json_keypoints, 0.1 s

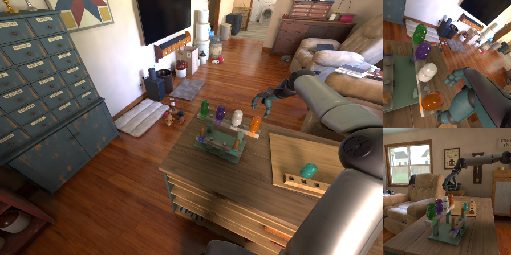R 699 124 282, -2 -2 -100, 72 69 -3, 65, tips 14 7 124, 24 87 125, 7 87 125, -10 40 66, -22 39 60. Base. Camera 18 188 735, 66 30 -69, 41 -91 0
{"arm": {"points": [700.7, 126.1, 402.1, 668.0, 94.3, 283.2, 729.2, 153.0, 281.0], "thumb": [14.5, 7.0, 124.1], "index": [23.5, 86.5, 125.3], "middle": [6.6, 87.1, 125.0], "ring": [-9.8, 40.3, 66.1], "little": [-21.7, 39.0, 59.7]}, "base": [0.0, 0.0, 0.000]}

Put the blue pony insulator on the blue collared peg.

{"arm": {"points": [700.7, 126.9, 402.0, 668.0, 94.9, 283.2, 729.2, 153.7, 280.9], "thumb": [14.7, 6.3, 124.2], "index": [23.7, 87.0, 125.3], "middle": [6.6, 86.9, 125.0], "ring": [-9.9, 40.3, 65.5], "little": [-21.5, 39.1, 59.7]}, "base": [0.0, -1.2, 0.000]}
